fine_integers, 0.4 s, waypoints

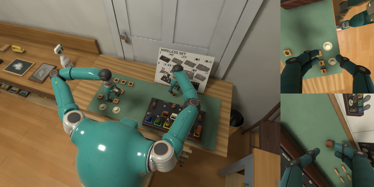R 610 -167 81, -1 0 -100, 89 -45 -1, 36, tips 0 -27 146, 12 26 147, -12 26 146. L 330 195 214, -1 1 -100, -97 25 1, 42, tips 0 30 145, 12 -29 147, -12 -29 147. Base. Camera -133 -262 1118, 50 27 -82, 36 -93 -8
60992,-16709,8137,-26659,-16492,138,3637,0,-2740,14581,1151,2580,14687,-1151,2634,14627,33007,19489,21411,19201,-24802,-169,4155,0,2998,14546,1151,-2878,14696,-1152,-2855,14679,0,0,0

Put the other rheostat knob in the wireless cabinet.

61509,-16937,3625,-27114,-15905,59,3598,0,-2738,14587,1152,2567,14693,-1151,2642,14621,32987,19473,21407,19196,-24794,-162,4188,0,3030,14552,1152,-2866,14702,-1152,-2880,14686,4,2,0
